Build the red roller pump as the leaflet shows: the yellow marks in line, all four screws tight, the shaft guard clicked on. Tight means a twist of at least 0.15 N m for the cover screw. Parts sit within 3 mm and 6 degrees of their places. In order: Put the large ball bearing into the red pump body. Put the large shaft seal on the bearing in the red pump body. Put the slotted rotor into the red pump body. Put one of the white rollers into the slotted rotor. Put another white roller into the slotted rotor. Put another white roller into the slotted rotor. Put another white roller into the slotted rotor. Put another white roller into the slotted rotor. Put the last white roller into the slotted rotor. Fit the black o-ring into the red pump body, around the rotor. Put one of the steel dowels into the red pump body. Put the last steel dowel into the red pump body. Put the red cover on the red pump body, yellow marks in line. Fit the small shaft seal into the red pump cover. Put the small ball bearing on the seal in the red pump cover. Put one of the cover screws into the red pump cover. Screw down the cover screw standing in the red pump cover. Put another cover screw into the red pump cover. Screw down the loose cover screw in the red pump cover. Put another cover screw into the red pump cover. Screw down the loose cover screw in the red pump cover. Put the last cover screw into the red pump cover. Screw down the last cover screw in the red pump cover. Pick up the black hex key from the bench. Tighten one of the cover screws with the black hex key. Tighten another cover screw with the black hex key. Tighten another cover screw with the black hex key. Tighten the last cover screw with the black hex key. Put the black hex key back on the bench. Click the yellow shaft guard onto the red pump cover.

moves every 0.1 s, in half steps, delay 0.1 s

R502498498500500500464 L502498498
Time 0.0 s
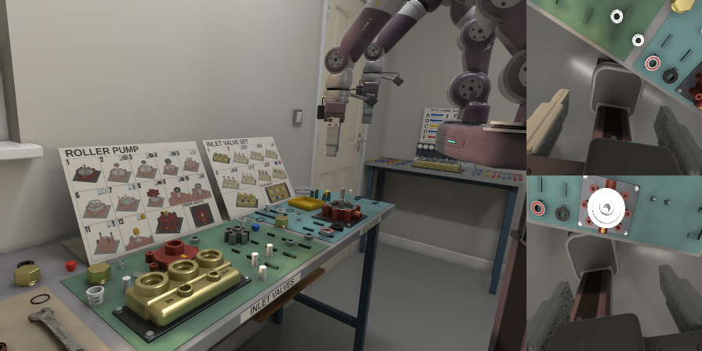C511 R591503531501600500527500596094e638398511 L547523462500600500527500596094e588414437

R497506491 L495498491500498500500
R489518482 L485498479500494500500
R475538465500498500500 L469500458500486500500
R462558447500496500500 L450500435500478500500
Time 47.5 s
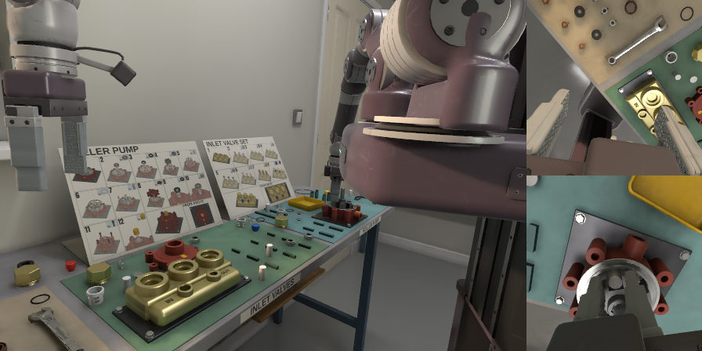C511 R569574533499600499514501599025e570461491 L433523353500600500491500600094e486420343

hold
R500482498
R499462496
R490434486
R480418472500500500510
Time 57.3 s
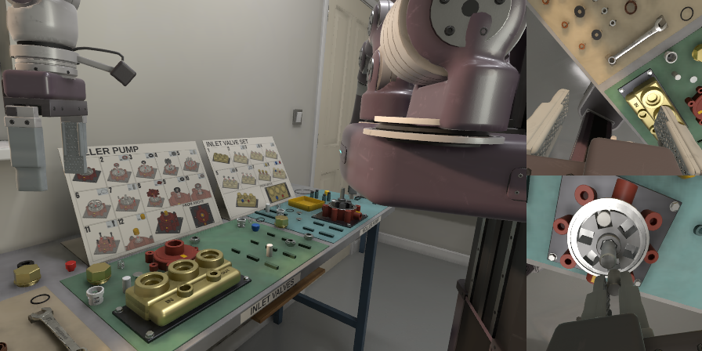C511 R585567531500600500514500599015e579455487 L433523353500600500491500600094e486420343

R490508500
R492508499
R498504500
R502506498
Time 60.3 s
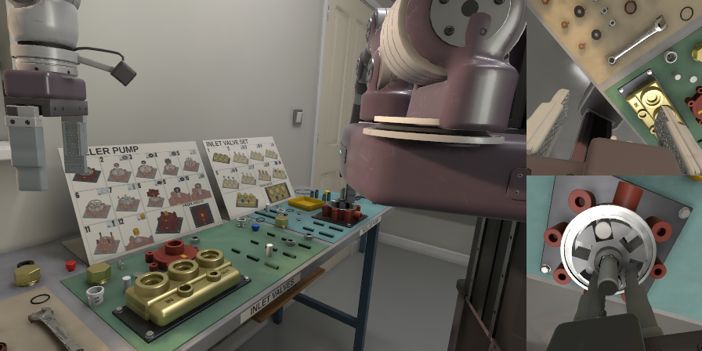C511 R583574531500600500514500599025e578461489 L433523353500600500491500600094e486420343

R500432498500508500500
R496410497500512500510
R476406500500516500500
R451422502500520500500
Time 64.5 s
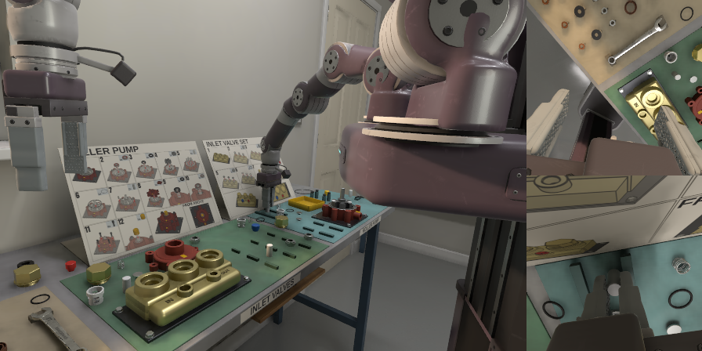C511 R509586538500600500562500579015e535485490 L433523353500600500491500600094e486420343

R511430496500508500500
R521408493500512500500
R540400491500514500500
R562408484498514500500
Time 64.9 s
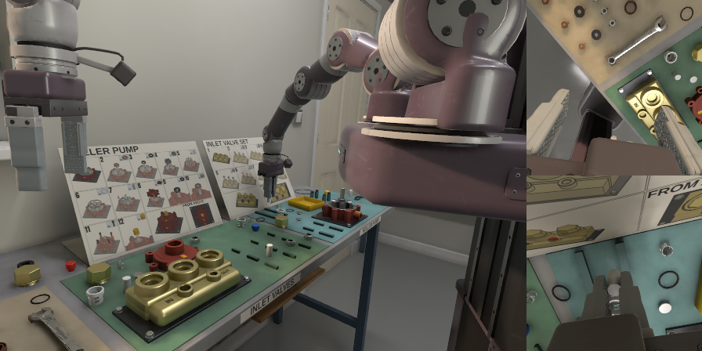C511 R511573538500600501566500576015e536472489 L433523353500600500491500600094e486420343

R582426481498518500500
R597444480498522498500e556434483
R607464478498522498500e558454481
R612474476498518498500e559460486 Le498502500
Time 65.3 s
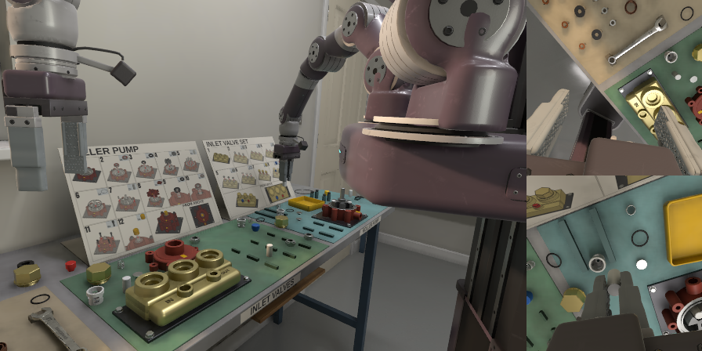C511 R526558534499600501575500566015e545453486 L433523353500600500491500600094e486420343

R614480475498516498500
R615482477498514498500
R615484477498514500500
R613486477498516500500
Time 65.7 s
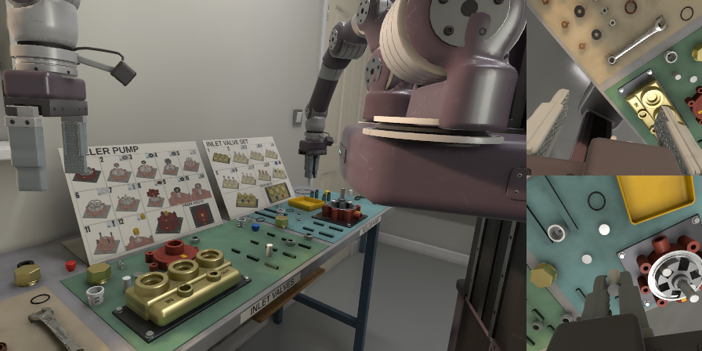C511 R549553530500600501582500557015e558445482 L433523353500600500491500600094e486420343

R613494477498520498500
R607510478500522498500
R587544480500518498500
R561570486500516498500
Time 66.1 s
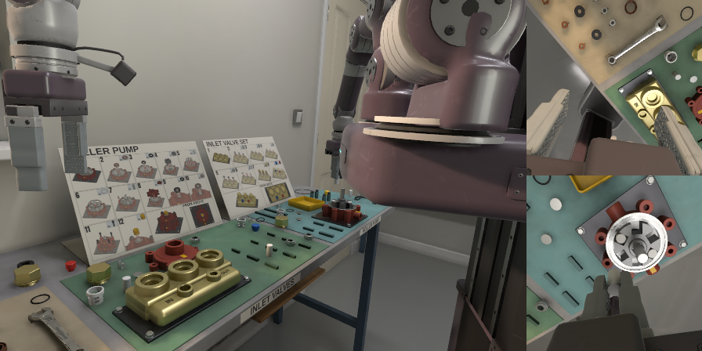C511 R571553525499600500589501546015e571442480 L433523353500600500491500600094e486420343

R534568492500512498500
R515548496
R505524497500502498500
R503506496
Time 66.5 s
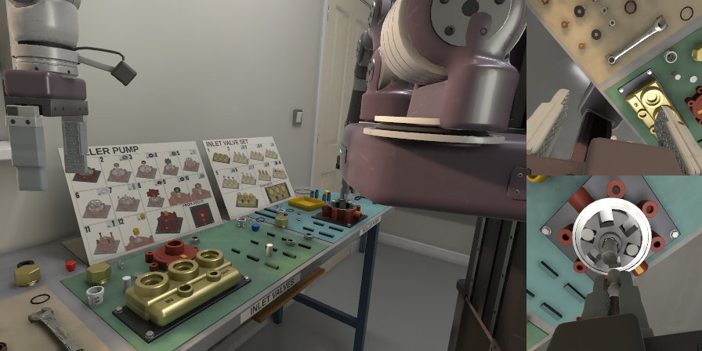C511 R579566524500600500593500538015e575451484 L433523353500600500491500600094e486420343

hold
hold
R499504504
R498508510
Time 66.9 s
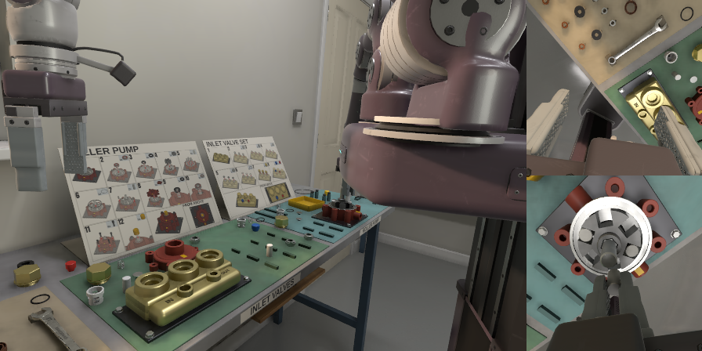C511 R579567523500600500593500538015e575452484 L433523353500600500491500600094e486420343

R499508508
R500506500
R501506496
R503508496
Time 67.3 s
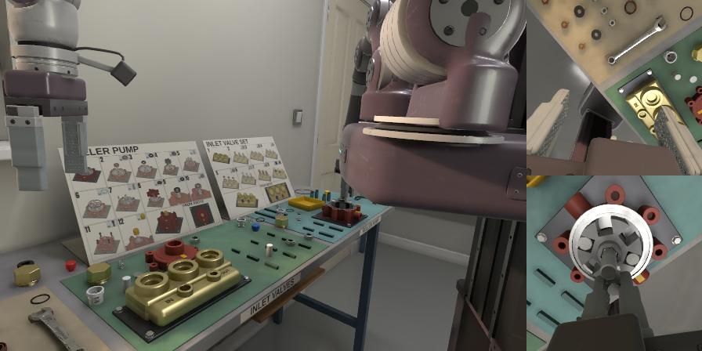C511 R579569525500600500593500538015e575454486 L433523353500600500491500600094e486420343

R502510498
R502510498
hold
hold
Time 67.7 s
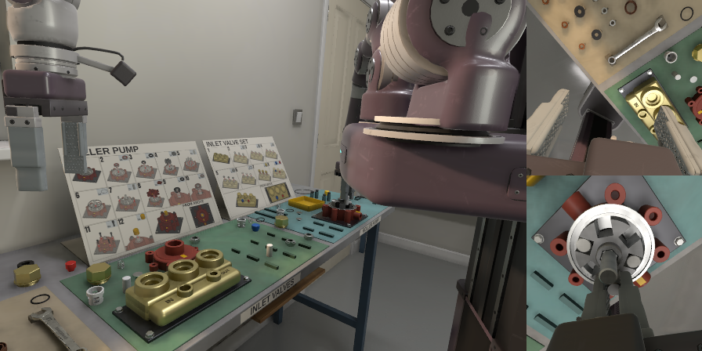C511 R579571525500600500593500538015e575456486 L433523353500600500491500600094e486420343

R500498498
hold
hold
R502508498
R503518496
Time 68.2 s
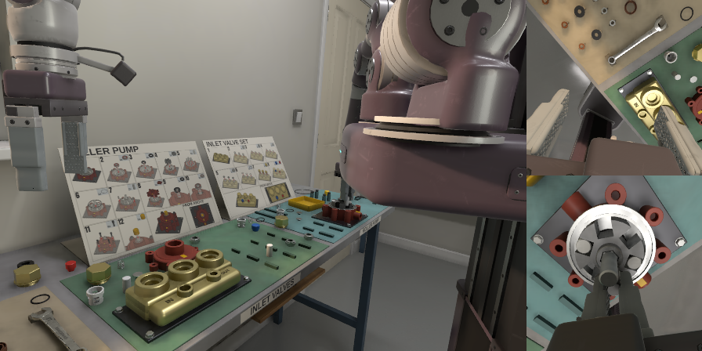C511 R579572525500600500593500538015e575456486 L433523353500600500491500600094e486420343

R503514496
R500504498502500500510
R500498498
R501498496500500500500
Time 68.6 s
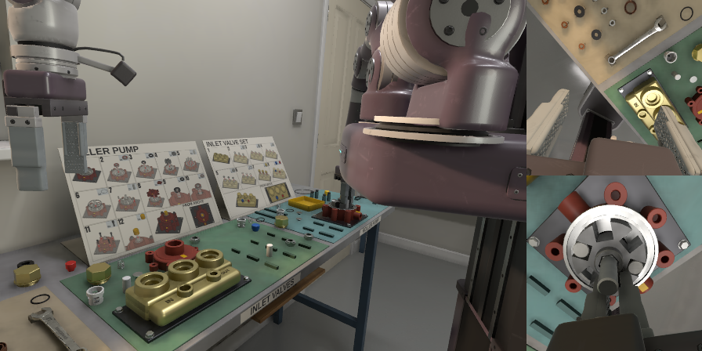C511 R579574525500600500593500538015e575459487 L433523353500600500491500600094e486420343

hold
hold
hold
hold
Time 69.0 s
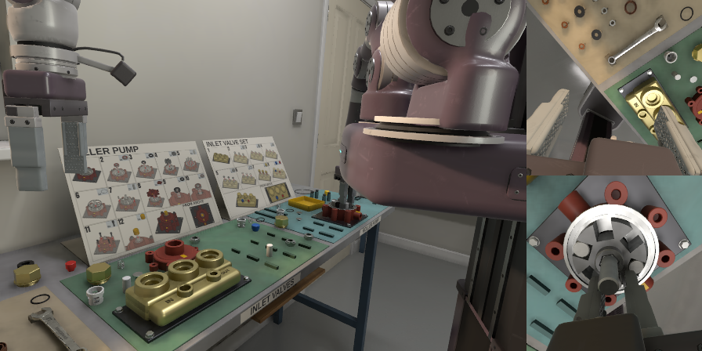C511 R579574525500600500593500538025e575459487 L433523353500600500491500600094e486420343

hold
hold
R502480498 L501508508500504500460
R502460498 L503522521500510500460
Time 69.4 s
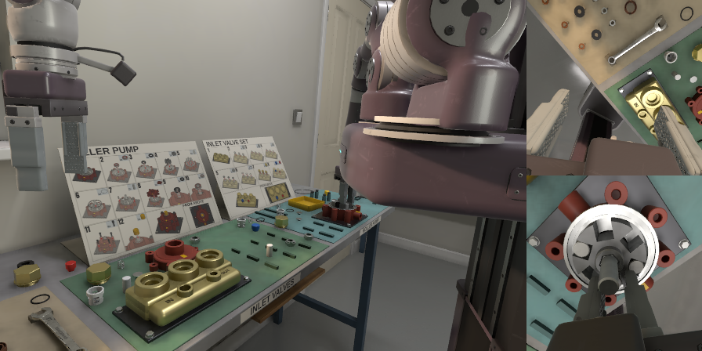C511 R579574525500600500593500538025e575459487 L433523353500600500491500600094e486420343

R502434498 L501542541500520500460
R501418496 L500558559500526500479
R500424498 L500568571502530500500
R500446498 L501572575502532502500
